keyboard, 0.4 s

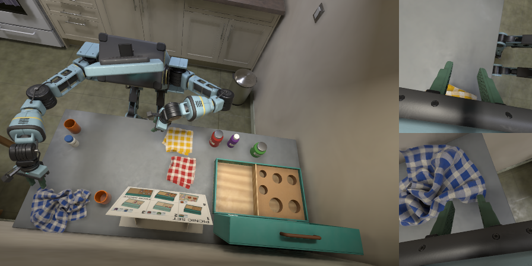R -617 1001 170, -10 89 -45, -97 0 22, 41. L -118 968 492, -48 88 6, 11 -1 99, 44. Base. Camera 1111, 12 90 43, 99 -13 0

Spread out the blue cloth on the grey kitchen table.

R> a3 f9 s1
